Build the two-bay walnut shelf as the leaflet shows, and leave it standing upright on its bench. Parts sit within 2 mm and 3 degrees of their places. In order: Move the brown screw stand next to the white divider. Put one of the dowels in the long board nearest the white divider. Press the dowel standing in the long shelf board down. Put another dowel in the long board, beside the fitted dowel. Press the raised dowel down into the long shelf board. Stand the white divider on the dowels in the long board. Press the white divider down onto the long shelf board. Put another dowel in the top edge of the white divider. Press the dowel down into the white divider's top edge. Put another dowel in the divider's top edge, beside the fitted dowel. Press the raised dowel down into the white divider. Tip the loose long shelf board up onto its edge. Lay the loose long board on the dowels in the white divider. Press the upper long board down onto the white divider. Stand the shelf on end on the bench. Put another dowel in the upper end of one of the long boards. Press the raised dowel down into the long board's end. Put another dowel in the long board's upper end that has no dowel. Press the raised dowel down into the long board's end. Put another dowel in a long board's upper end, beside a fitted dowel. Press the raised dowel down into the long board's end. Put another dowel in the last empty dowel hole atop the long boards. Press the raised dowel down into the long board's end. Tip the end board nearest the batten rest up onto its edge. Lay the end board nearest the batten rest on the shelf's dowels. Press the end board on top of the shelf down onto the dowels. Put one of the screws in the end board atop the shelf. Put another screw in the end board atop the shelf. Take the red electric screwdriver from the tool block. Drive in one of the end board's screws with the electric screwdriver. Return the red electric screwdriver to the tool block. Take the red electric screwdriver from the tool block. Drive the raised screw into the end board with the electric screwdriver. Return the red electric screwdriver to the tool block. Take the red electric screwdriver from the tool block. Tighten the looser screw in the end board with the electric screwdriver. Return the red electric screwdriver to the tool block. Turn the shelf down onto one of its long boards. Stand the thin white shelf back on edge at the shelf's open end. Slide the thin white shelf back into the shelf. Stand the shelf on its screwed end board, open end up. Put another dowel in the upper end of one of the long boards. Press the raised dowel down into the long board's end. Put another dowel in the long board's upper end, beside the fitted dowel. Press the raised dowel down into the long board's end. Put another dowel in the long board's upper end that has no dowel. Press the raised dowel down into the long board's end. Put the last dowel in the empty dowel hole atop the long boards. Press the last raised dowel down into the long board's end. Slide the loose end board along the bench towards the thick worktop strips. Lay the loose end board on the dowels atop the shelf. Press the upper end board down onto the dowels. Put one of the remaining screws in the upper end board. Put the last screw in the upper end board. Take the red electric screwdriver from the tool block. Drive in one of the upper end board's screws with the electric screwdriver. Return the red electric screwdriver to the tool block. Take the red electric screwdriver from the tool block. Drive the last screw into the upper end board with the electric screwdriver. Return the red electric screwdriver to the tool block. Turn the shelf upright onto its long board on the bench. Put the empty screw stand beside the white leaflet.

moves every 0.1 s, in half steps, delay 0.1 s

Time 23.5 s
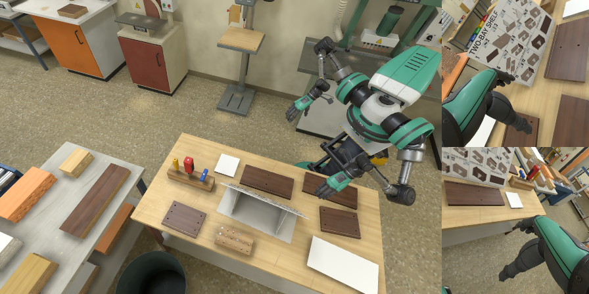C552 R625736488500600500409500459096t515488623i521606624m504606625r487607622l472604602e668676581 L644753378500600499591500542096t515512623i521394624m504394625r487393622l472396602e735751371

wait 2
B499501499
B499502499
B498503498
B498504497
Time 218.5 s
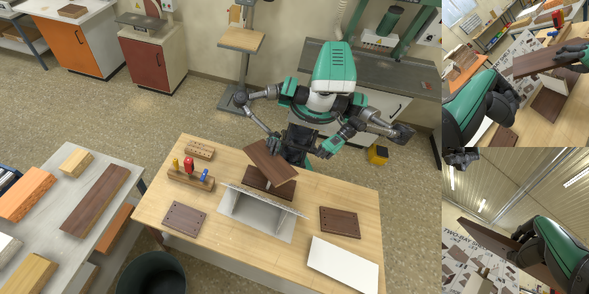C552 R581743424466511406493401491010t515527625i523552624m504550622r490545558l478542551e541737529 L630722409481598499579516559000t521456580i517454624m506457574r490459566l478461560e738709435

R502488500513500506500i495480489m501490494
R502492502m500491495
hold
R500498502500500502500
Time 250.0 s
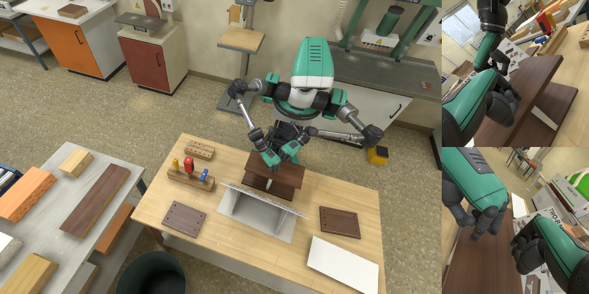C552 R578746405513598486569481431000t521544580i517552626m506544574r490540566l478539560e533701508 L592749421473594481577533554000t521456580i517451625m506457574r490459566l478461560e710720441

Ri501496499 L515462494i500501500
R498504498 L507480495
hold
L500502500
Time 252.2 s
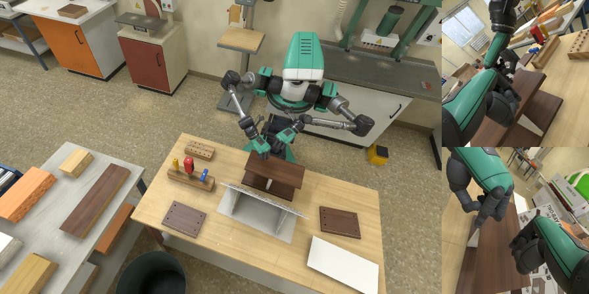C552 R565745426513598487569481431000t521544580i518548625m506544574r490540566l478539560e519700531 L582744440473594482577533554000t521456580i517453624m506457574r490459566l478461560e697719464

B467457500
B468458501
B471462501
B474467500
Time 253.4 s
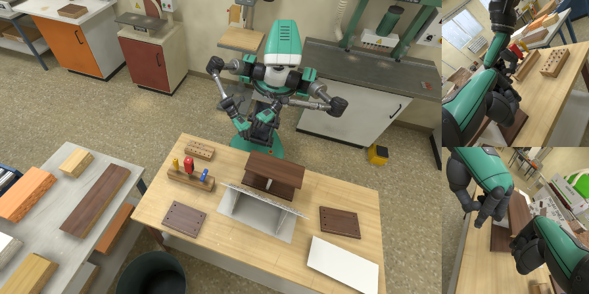C552 R545745457513598487570481431000t521544580i518548625m506544574r490540566l478539560e500700560 L562744471473594482577533554000t521456580i517453624m506457574r490459566l478461560e678719493

Lt497519538i498463504m498491532r500498526l501503514
Lt494542541i503448501m498463547r498472551l499490538
Lt495552525i503454497m498440538r497443549l495456546
Lt497539506i505474496m500448518r497443528l494434526
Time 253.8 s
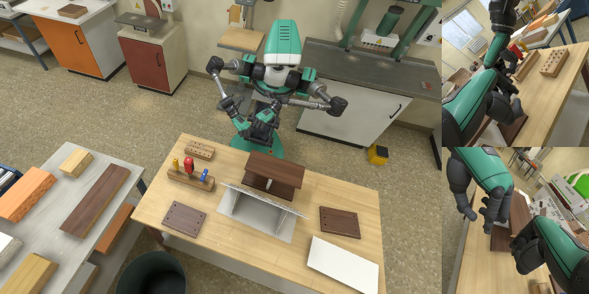C552 R545745457513598487570481431000t521544580i518548625m506544574r490540566l478539560e500700560 L562744472473594481577533554044t517483623i518412628m504436617r488448608l477460589e678719493

Lt500518498i502489497r500460505l496450505
Lt500507498m500490499r501484498l500478495
Lt500503499r501492498l500492496
Ll500494497
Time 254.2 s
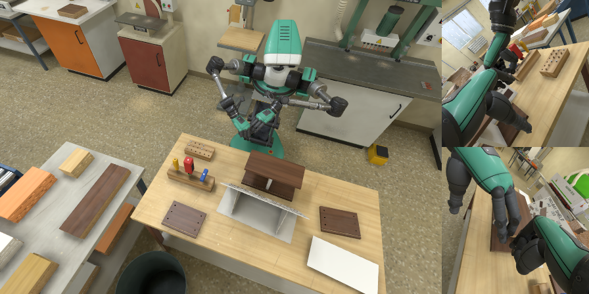C552 R545745457513598487570481431000t521544580i518548625m506544574r490540566l478539560e500700560 L562744472473594481577533554096t515512623i521395624m504394625r487396622l473400605e678719493

R496492512 L514492504504496503500t500494501i500505501m500506500r500504500l500503502
R490478531 L537480511509490505500t500488501i500511501m500512500r500511500l500509504
R482466556 L564466519517484508500t500484501i500512501m500512500r500512500l500509504
R476462577 L585456525522480513500t500487500i500511500m500512500r500511500l500507503
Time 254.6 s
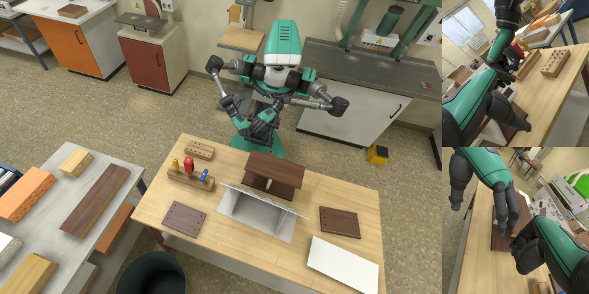C552 R543742461513598486569481431000t521544580i518548625m506544574r490540566l478539560e497699566 L567741473471595484574532560086t515503624i521403626m504402625r488402622l473404607e685718496

R472466591 L595452527526476514500t500488500i500511500m500512500r500511500l500508502
R469476595 L599452527526474514500t500487500i500511500m500512500r500512500l500509502
R471484585 L599452527525474511500t500493500i500511500m500511500r500511500
R477490568 L601450528525472509500t500496500i500504500m500505500r500505500l500504500
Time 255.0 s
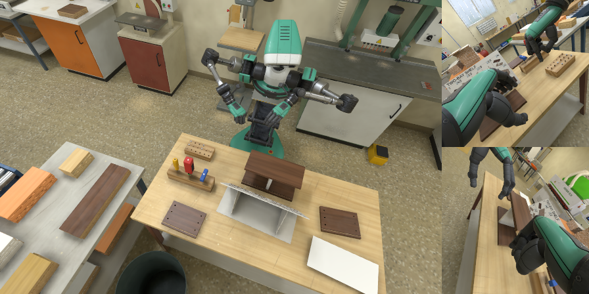C552 R537736480513598486569480431000t521544580i518548625m506544574r490540566l478539560e489699584 L587731479462593495558527577055t515487624i521417626m504417625r488417622l473415609e703719506

R486494545 L600444521523472509500t500502500m500501500r500504500l500504500
L597436511521470511500t500492499i500504499m500502499l500504500
L591428498519470509500t500499500i500503500m500502500l500501500
R500500498 L582418487517470508500t500493500i500504500m500503500l500501500
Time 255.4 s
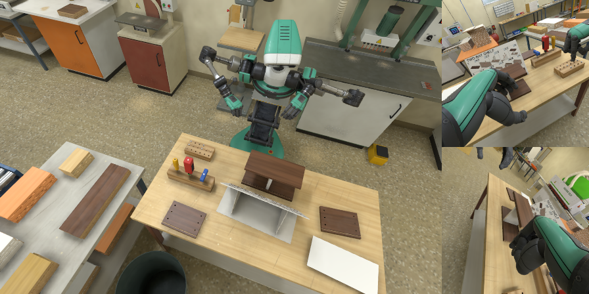C552 R535735488513598486569481431000t521544580i518548625m506544574r490540566l478539560e487700589 L607719483455589500538519591046t515483624i520422625m504421625r488422622l472420610e715719518

L559414478513470508500t500501500i501500500m500501500e501478508
L526414469511466510500t500501500
L488420466509464509500
L456430466505464511500i500499500
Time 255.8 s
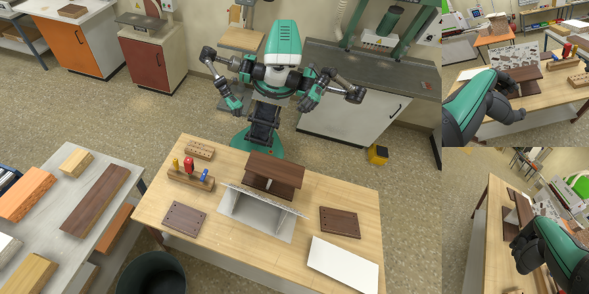C552 R535735487513598487570481431000t521544580i518548625m506544574r490540566l478539560e487700589 L617701478448586497514512598045t515483624i521423625m504423625r488422622l472420610e711713515

L431454485500464512500
L417486517498462512500
R500498502 L411514545496462514500e433450471
L412530555492464515500e428450476
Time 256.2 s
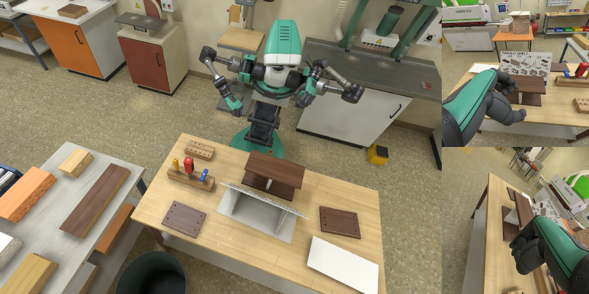C552 R535735487513598487570481431000t521544580i518548625m506544574r490540566l478539560e487700589 L602694477444581484487511599046t515483624i521423625m504423625r488422622l472420610e696702507

L417550547490466515500
L425570530488468517500
L438586512488468517500
L450592497487468519500e428486480
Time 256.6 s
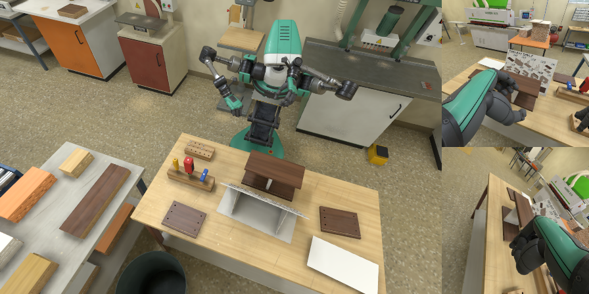C552 R535735488513598487569481431000t521544580i518548625m506544574r490540566l478539560e487700589 L585705485441572463462516591046t515483624i521423625m504423625r488422622l472420610e680696501

L473594478485470520500e447494487
L500592458483472520500e474510486
L518594442483474520500e489510490
L527594433483476520500e488496500
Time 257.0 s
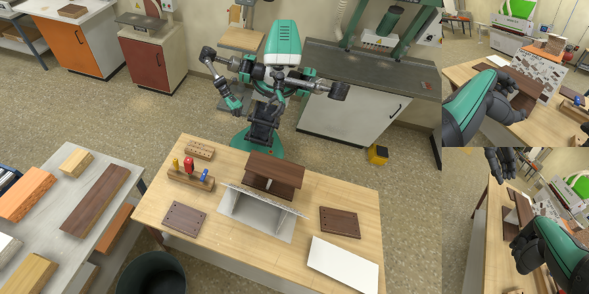C552 R535735488513598487569481431000t521544580i518548625m506544574r490540566l478539560e487700589 L581725478442558443441518578046t515483624i521423625m504423625r488422622l472420610e672697499

L527592433483476520500e476494499
L527590433483474522500e466516485
L525592433481474524500e455528478
L525594431481476524500e449536477
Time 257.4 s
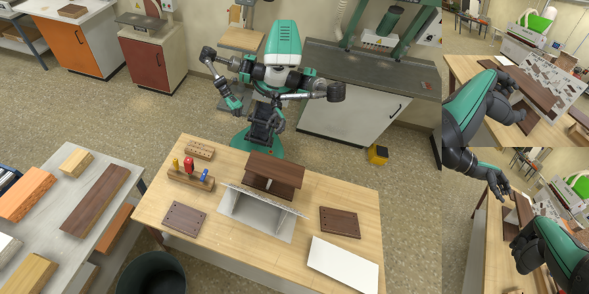C552 R535735487513598487569481431000t521544580i518548625m506544574r490540566l478539560e487700589 L586744462446540426425517564046t515483624i521423625m504423625r488422622l472420610e665699496

L527590431480478526500
L525590433480478526500
L525590433480478526500e455572478
L525590435480478528500e448566485
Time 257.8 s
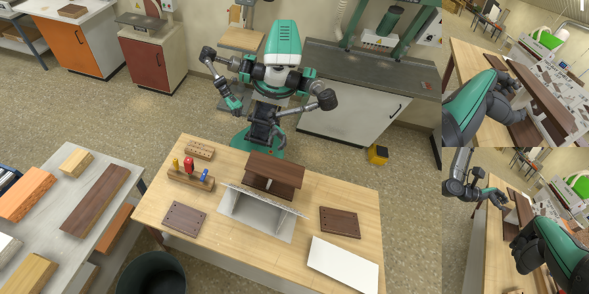C552 R535735487513598487569481431000t521544580i518548625m506544574r490540566l478539560e487700589 L592763447453519414414511550046t515483624i521423625m504423625r488422622l472420610e656712491

L522578440482482526500
L516564452487486520500
L512542469492490513500
L506518487497494506500
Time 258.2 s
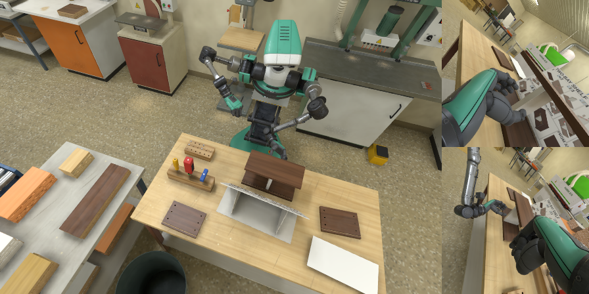C552 R535735487513598487569481431000t521544580i518548625m506544574r490540566l478539560e487700589 L596777436461500408408502539046t515483624i521423625m504423625r488422622l472420610e649725490

hold
hold
hold
hold
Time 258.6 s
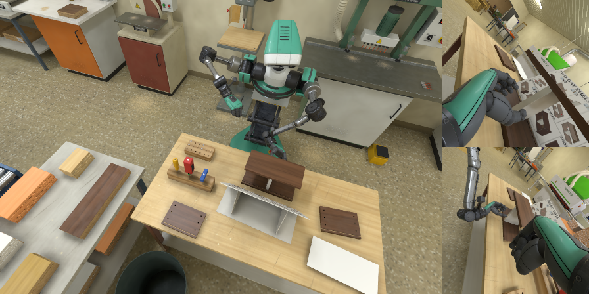C552 R535735487513598487569481431000t521544580i518548625m506544574r490540566l478539560e487700589 L596778435462499407407501538046t515483624i521423625m504423625r488422622l472420610e649725490

hold
R500496502 L502496500
hold
hold
hold
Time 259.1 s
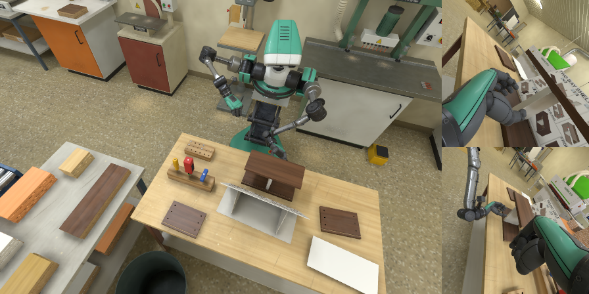C552 R535735488513598487569481431000t521544580i518548625m506544574r490540566l478539560e487700589 L597778435463500407407501537046t515483624i521423625m504423625r488422622l472420610e650725490

L486496482
L474492464498498500500
L472494452
L475498446
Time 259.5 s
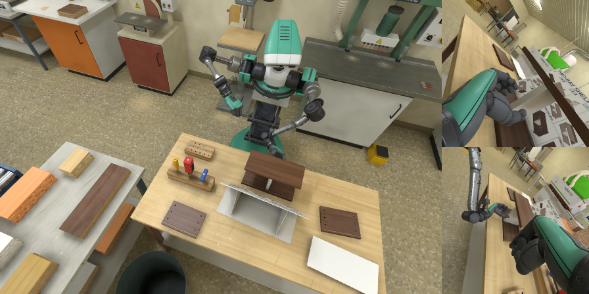C552 R535735488513598487569481431000t521544580i518548625m506544574r490540566l478539560e487700589 L592777428463499407407501537046t515483624i521423625m504423625r488422622l472420610e646726490

L477498445
L479498445
L481498449
L481498457
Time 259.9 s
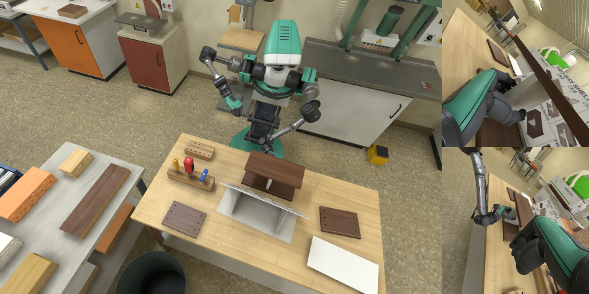C552 R535735488513598487569481431000t521544580i518548625m506544574r490540566l478539560e487700589 L588777417464499407407501536046t515483624i521423625m504423625r488422622l472420610e642729491

L489498474
L497500492
hold
hold
hold
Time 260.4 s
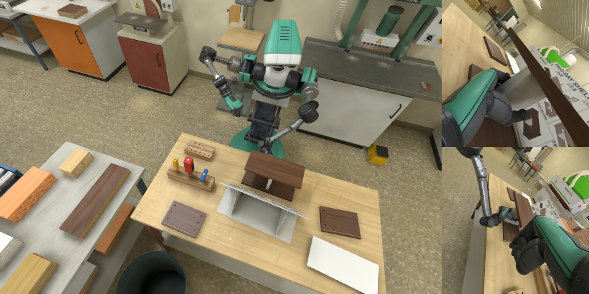C552 R535735488513598487570481431000t521544580i518548625m506544574r490540566l478539560e487700589 L587777413463499407407501537046t515483624i521423625m504423625r488422622l472420610e640730491

Lt500498500i500502500m500502500r500503500l500501500
Lt500495500i500505500m500504500r500505500l500503500
Lr500505500l500503500
Lt500496500i500504500m500504500r500505500l500504500
Lt500497500i500504500m500504500r500505500l500504500
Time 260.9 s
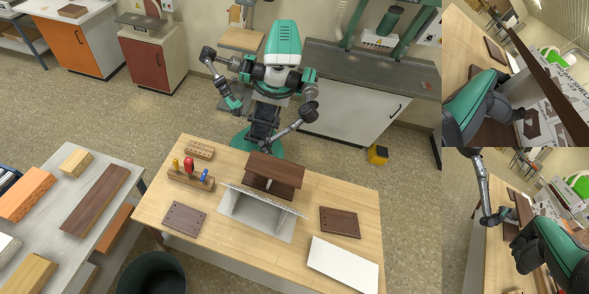C552 R535735488513598487569481431000t521544580i518548625m506544574r490540566l478539560e487700589 L587777413463499407407501537037t515479624i521428625m504427625r488428622l472423610e640730491

Lt500497500i500504500m500504500r500505500l500504500
Lt500497500i500504500m500504500r500506500l500504500
Lt500496500i500504500m500504500r500506500l500504500
Li500504500m500504500r500506500l500505500
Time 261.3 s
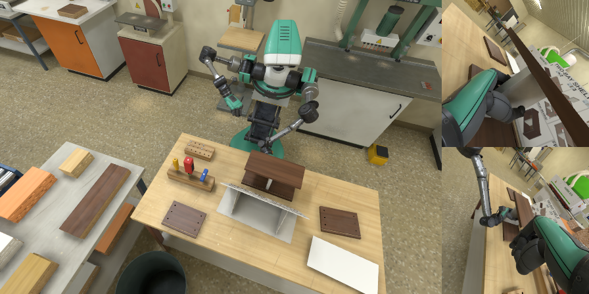C552 R535735488513598487569481431000t521544580i518548625m506544574r490540566l478539560e487700589 L587777413463499407407501537028t515475624i521433625m504432625r488435622l472429610e640730491

Lt500496500i500504500m500504500r500506500l500505500
Lt499496500i500504500m500504500r500506500l500505500
Lt499496500i500504500m500504500r500506500l500506500
Lt500496500i500504500m500504500r500501499l500506500
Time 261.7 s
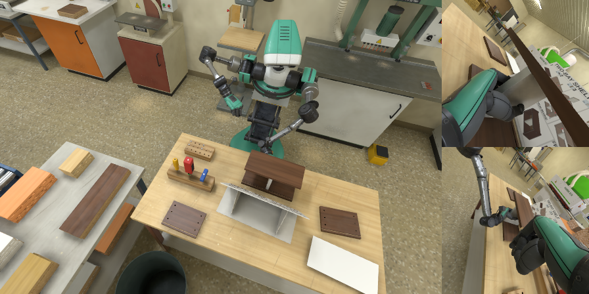C552 R535735488513598487570481431000t521544580i518548625m506544574r490540566l478539560e487700589 L587777413464499407407501536018t515471624i521438625m504437625r488441622l472435610e640730491

Lt500496500i500505500m500504500r500500499l500506500
Lt500495500i500505500m500504500l501506500
Lt500501500i499500500m500502500l501506500
Lt502480493i499510496m500504498r500503499l501502499
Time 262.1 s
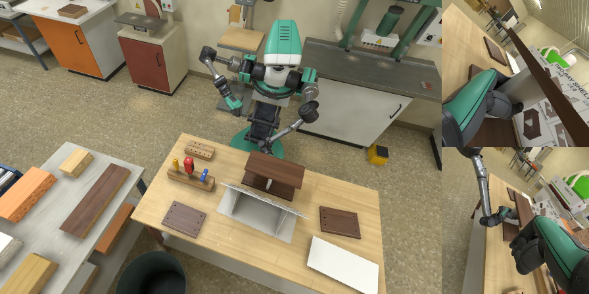C552 R535735488513598487570481431000t521544580i518548625m506544574r490540566l478539560e487700589 L587777413464499407407501536014t515469625i521440626m504440625r487440622l472442610e640730491

Lt505461480i499521490m500509495r501505498l500502499
Lt508450467i499528485m501514493r501507497
Lt508452468l501504499
Lt507451468i496528485m501514493
hold
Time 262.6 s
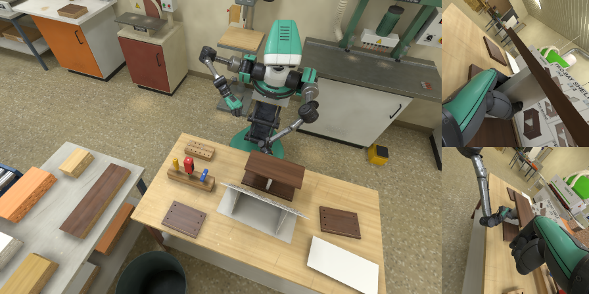C552 R535735488513598487569481431000t521544580i518548625m506544574r490540566l478539560e487700589 L587777413463499407407502537009t515466624i521441625m505441625r488441621l472442610e640730491

hold
Lt508452468
hold
hold
L498498502
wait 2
L500480502
L500464502
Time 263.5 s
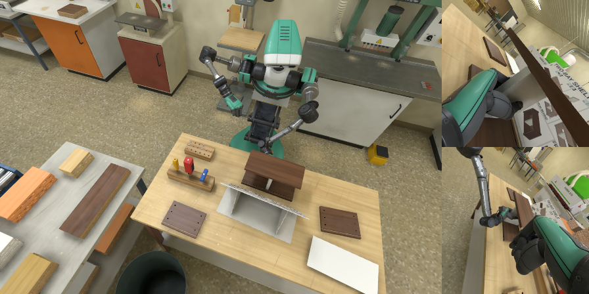C552 R535735487513598487569481431000t521544580i518548625m506544574r490540566l478539560e487700589 L586776413463500407407502537009t515466624i521442625m505441624r488441621l472442610e640730491

L500450500
L500450500
L502464502
L502480502t507453469i499530484m500514493
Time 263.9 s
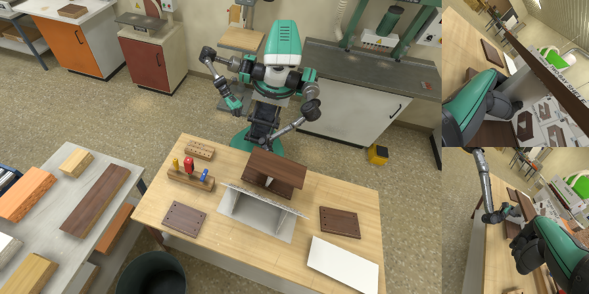C552 R535735487513598487569481431000t521544580i518548625m506544574r490540566l478539560e487700589 L586768413463499407407501537009t516465623i520441625m505441624r488443621l472444609e642725491

hold
hold
hold
hold
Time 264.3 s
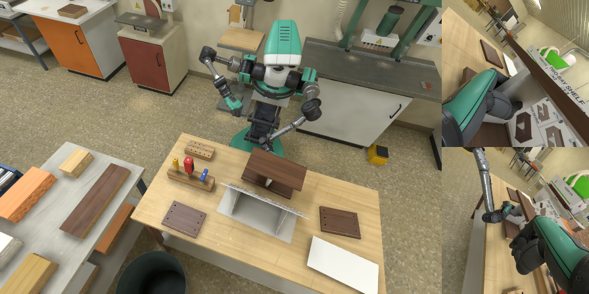C552 R535735487513598487569481431000t521544580i518548625m506544574r490540566l478539560e487700589 L586768413463499407407501537009t515465623i520441625m503442624r488443620l472444609e643725491

hold
hold
hold
L502500502494498499500
L501506504486498498500i499530484r500504499l500502500
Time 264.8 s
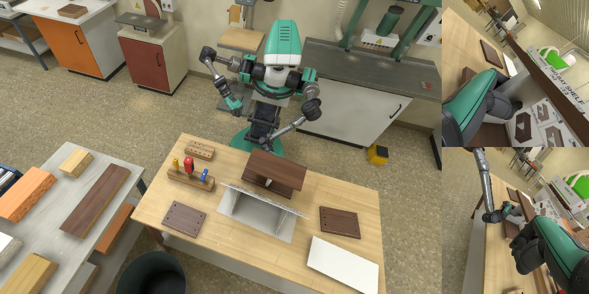C552 R535735487513598487569481431000t521544580i518548625m506544574r490540566l478539560e487700589 L586769413464498407407502536009t515465623i520441625m503442624r488443620l472444609e642725491

L499512504484498498500
L499510504484498498500
L499510504484498498500
L501508504486498500500e477520507
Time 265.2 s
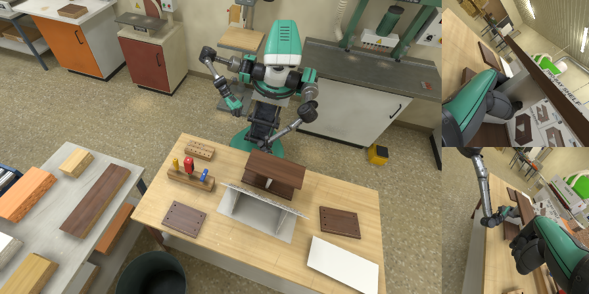C552 R535735487513598487569481431000t521544580i518548625m506544574r490540566l478539560e487700589 L586772413465488407406508534009t515465623i520441625m503442624r487443621l472444609e638731492

L499510504492500501500e481514506
L499508504e490510503
L501506504e496508499
Le498500500
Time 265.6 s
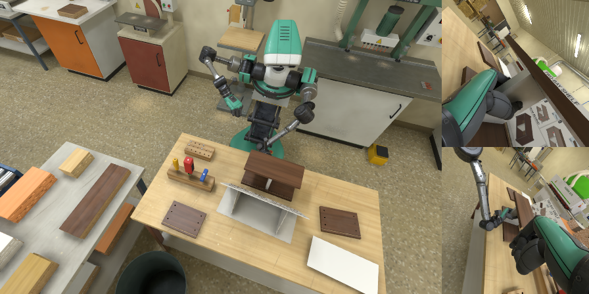C552 R535735487513598487569481431000t521544580i518548625m506544574r490540566l478539560e487700589 L586774414465484408406509534009t515465623i521441625m503442624r487443621l472444609e635734493

L502498502500500500500l499501500
hold
L502502502t505461479i499523489m502511495
Lt501486495i500508497m501504498r500501500l501500500
Lt500501500i500499500m499500500r500499500
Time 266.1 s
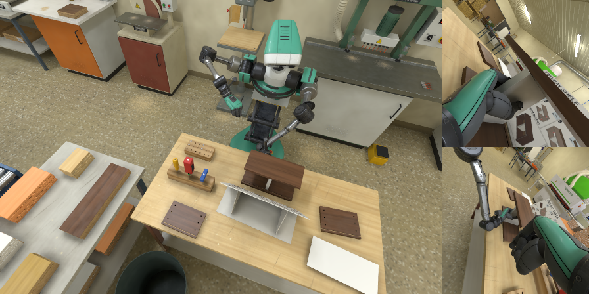C552 R535735487513598487569481431000t521544580i518548625m506544574r490540566l478539560e487700589 L586774414465484408406509534010t515466624i521441625m504442624r487443621l471444610e635734493

Lm499499500r500498500l500499500
Lt500501500i500498500m499498500r500498500l500498500
Lt500501500i500498500m500497500r500497500l500497500
Lt500505499i500494500m500494500r500494500l500493500
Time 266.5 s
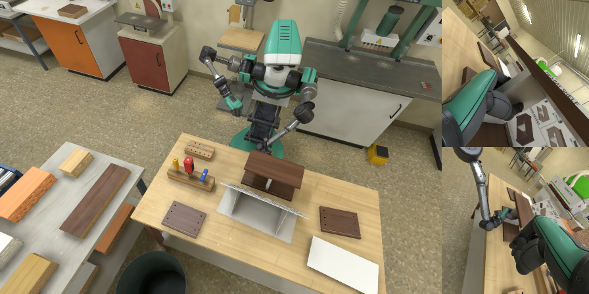C552 R535735488513598487570481431000t521544580i518548625m506544574r490540566l478539560e487700589 L586774414465484408406509534015t515469624i521438625m503440625r487441621l472442610e635734493

Lt500511500i500490500m501489501r500489500l500489500
Lt500513500i500487500m501486501r500487500l500484500
Lt500509501i500492500m501491501r500490501l500487500
Li500496500m500496500l500491499
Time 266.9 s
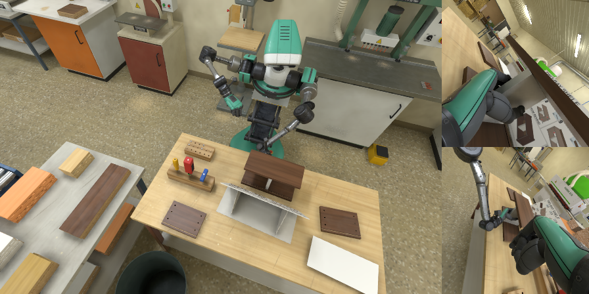C552 R535735488513598487570481431000t521544580i518548625m506544574r490540566l478539560e487700589 L586774414465484408406509534038t515480624i521427626m504427626r487428621l472428610e635734493

Lt500501500r500498500
Lr500499500
hold
hold
hold
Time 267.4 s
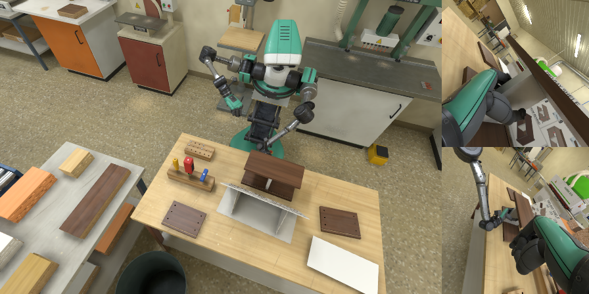C552 R535735488513598487569481431000t521544580i518548625m506544574r490540566l478539560e487700589 L586774414465485408406509534042t515482624i521425626m504425625r487424622l472422609e635734493

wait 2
L501498504
L508500517
L514504532
L517506543
L519506551
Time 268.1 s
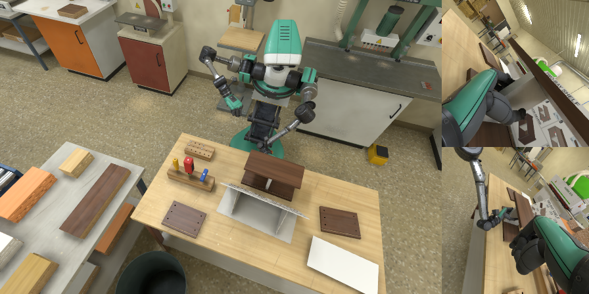C552 R535735488513598487569481431000t521544580i518548625m506544574r490540566l478539560e487700589 L588775419465485408406509534042t515482624i521425626m504425625r487424622l472422609e637732492

L524508564
L528506574500500498500
L529480572504500497500
L526446560511502493500e533424498
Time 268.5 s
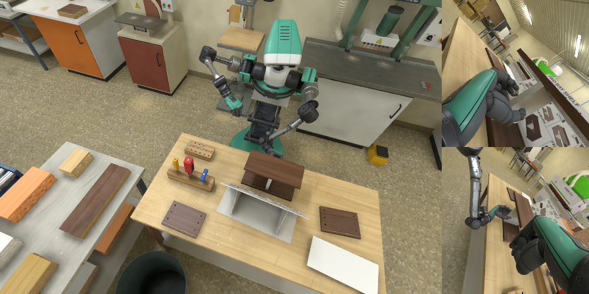C552 R535735487513598487569481431000t521544580i518548625m506544574r490540566l478539560e487700589 L593777433465486408407510534042t515482624i521425626m503425625r487424622l472422609e642727491

L523412539517504492500e535386509
L523394527522504489500
L527388522526504487500
L536396521528506486500
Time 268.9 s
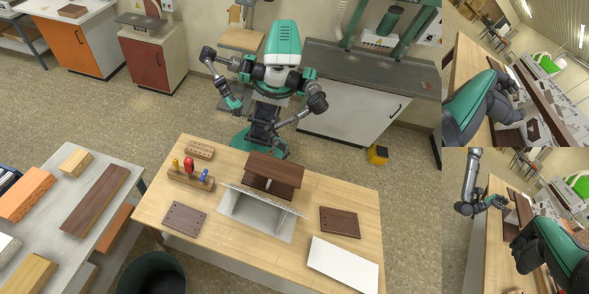C552 R535735488513598487569481431000t521544580i518548625m506544574r490540566l478539560e487700589 L598759441462502408408511538042t515482624i521425626m503425625r487424622l472422609e654704494

L548432516530508484500
L557468508530508484500e604460536
L547480492532508484500e595482533
L527472477532508484500e583494529
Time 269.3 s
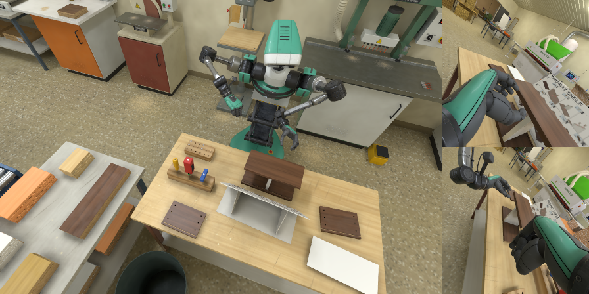C552 R535735488513598487569481431000t521544580i518548625m506544574r490540566l478539560e487700589 L609748444458527413412512546042t515482624i521425626m503425625r487424622l472422609e676693502

L496446467533508482500e558502520
R500500500 L473424462531506482500e531510506
L466424465526506485500
L473444474519506490500
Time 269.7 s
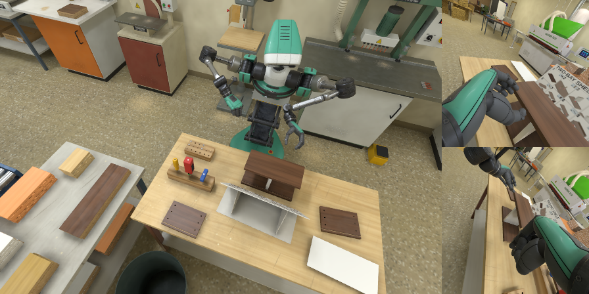C552 R535735488513598487569481431000t521544580i518548625m506544574r490540566l478539560e487700589 L607736437459551424415510552042t515482624i521425626m503425625r487424622l472422609e683693504

L484466486511504495500
hold
hold
hold
